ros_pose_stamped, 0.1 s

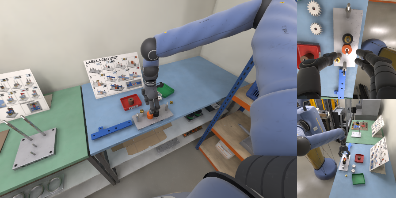R 607 -198 123, 0 0 -100, -99 -13 0, 52, tips 0 -38 177, 15 37 178, -15 37 178. Base. Camera 134 -32 674, 68 -22 -70, -32 -95 0
pose: {position: {x: 0.6074, y: -0.1979, z: 0.1231}, orientation: {x: -0.753, y: 0.658, z: 0.000, w: 0.002}}
gripper: {position: 0.0524}
thumb: {thumb_x: 0.0000, thumb_y: -0.0381, thumb_z: 0.1767}
index: {index_x: 0.0152, index_y: 0.0369, index_z: 0.1782}
middle: {middle_x: -0.0152, middle_y: 0.0368, middle_z: 0.1780}
base: {forward: 0.0000, left: 0.0000, turn_left: 0.000}

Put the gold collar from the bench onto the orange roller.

pose: {position: {x: 0.6082, y: -0.1978, z: 0.1331}, orientation: {x: -0.753, y: 0.658, z: 0.001, w: 0.000}}
gripper: {position: 0.0532}
thumb: {thumb_x: 0.0000, thumb_y: -0.0384, thumb_z: 0.1766}
index: {index_x: 0.0152, index_y: 0.0374, index_z: 0.1782}
middle: {middle_x: -0.0152, middle_y: 0.0373, middle_z: 0.1779}
